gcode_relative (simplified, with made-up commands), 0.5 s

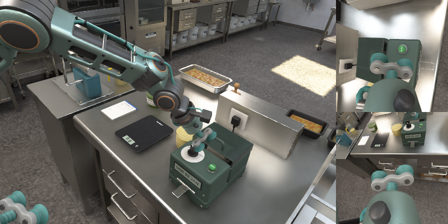R 405 -25 343, 32 79 -51, 91 -41 -6, 40. L 728 275 235, 59 1 -81, -69 -51 -51, 40. Camera 615 -240 685, 0 83 -56, 100 3 4

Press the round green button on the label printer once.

T1 G91 G1 X0.0 Y-0.1 Z0.0
T2 G91 G1 X11.5 Y-0.2 Z-9.4
